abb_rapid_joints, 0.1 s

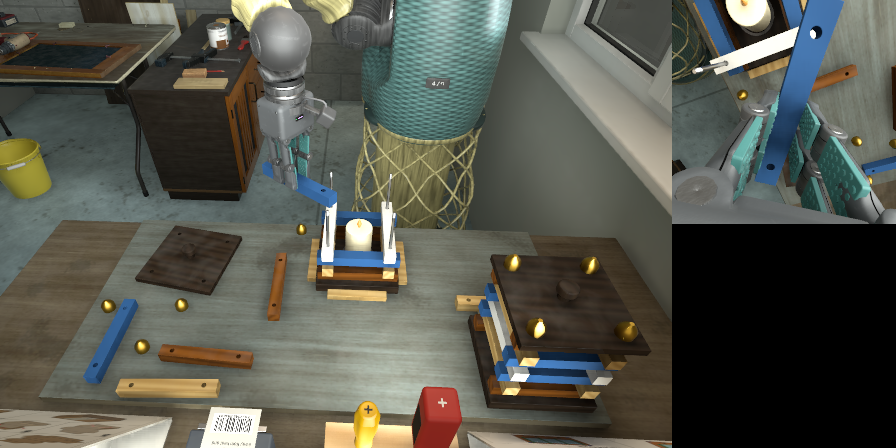R joints 152 38 22 115 -52 -60 -20, 652 -297 1084, 0 0 -100, 84 -54 0, 21. Torso joints 641. Base. Camera 1260 -151 1514, -74 -8 -67, -11 99 0
MoveAbsJ [151.6,38.2,21.9,114.9,-52.3,-59.8,-20.0], vmax, fine, tool0;
g_MoveTo 21.1;
Set_torso [641.0];
Set_base [0.0,0.0,0.0];

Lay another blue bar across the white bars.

MoveAbsJ [152.0,38.4,24.4,118.4,-52.9,-59.8,-24.6], vmax, fine, tool0;
g_MoveTo 0.0;
Set_base [0.2,0.0,0.0];
